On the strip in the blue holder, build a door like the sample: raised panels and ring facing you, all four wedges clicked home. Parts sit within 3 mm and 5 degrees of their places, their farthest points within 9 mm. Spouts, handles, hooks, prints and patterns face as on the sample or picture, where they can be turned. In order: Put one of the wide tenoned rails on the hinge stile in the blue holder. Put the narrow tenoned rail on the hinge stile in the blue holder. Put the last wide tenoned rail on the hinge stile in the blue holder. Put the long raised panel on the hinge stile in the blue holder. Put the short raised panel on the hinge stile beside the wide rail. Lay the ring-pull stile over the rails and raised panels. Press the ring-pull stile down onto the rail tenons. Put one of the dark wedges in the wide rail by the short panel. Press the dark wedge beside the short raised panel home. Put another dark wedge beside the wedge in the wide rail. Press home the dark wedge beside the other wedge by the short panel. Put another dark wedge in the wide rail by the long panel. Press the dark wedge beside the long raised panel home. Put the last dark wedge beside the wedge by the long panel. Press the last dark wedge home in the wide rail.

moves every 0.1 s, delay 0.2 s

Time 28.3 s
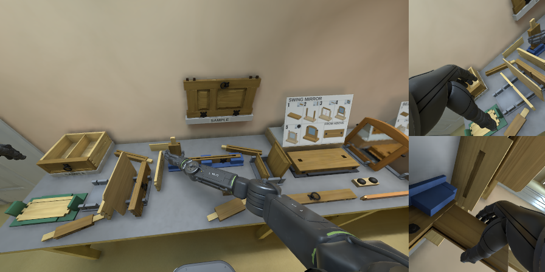C543 R460648372489527596401505487073t511496604i517582605m502581605r489581602l477580590e547606296 L375577296502600500511500401072t513503605i518419606m503418605r490418602l476417588e376564205 E495543

R524468467493502506500 L486561495502493493500t500499500i500501500m500501500l501504502e514533486
R537461476488504509500t501501500l500502499 L486561495502493493500t500495500i500502500m500501500r500502500e514530488
R546456486484506512500 L486561495502493493500t500484499i500509500m500506500r500502500e515533491
R550453492483507513500 L486561495502494493500t500500499i500501500m500502500l500501500e514530493
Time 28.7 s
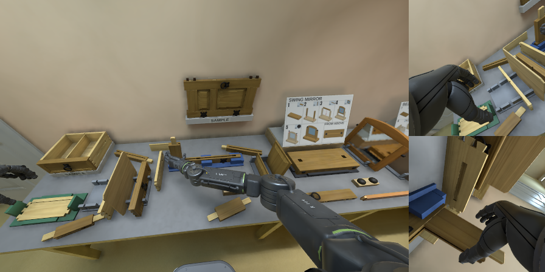C543 R465640363489531594401501488072t512497605i518581605m503581605r489581602l477580590e557604298 L371595295510599503518501402062t513497605i518423606m503422605r490423602l477422591e380573201 E495543

R551452494482507514500 L485561495502494493500t500504500i500499500m500502500e513526495
R551451495482507515500 L485561495502494494500e511519496
R550451495482507515500 L485561494502493494500e509516498
R551452495482507514500 L485561494502493494500t500501500
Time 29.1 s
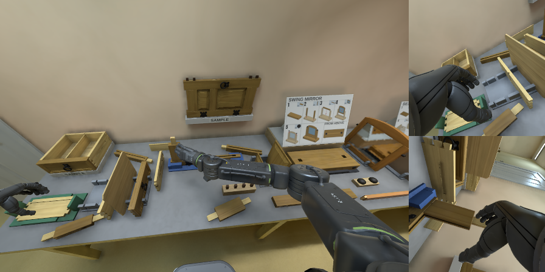C543 R481625359490548587401484497071t513498605i518581605m503581605r489581602l477580590e576595301 L366616294519598506525501403055t513494605i518426606m503425605r490425602l477424591e384583198 E495543

R551452495482507514500 L485561494502493493500
R552454495482507514500 L485561495502493493500
R551458495482507515500 L485560495502493494500
R552462496482507515500 L487558495502494495500
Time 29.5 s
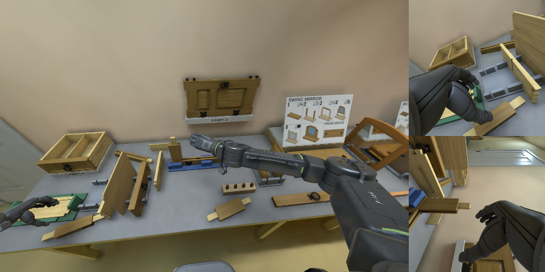C543 R500608357487565575406468512071t513498605i518581605m503581605r489581602l477580590e597580297 L360640292528596510534500406057t513496605i518426605m503426605r490425602l477424591e387591199 E495543

R552469496482507515500 L491553496501496497500
R552475496482507515500e535465470 L496546498
R552483496482507514500 L499530499
R552489495482507514500 L500515499
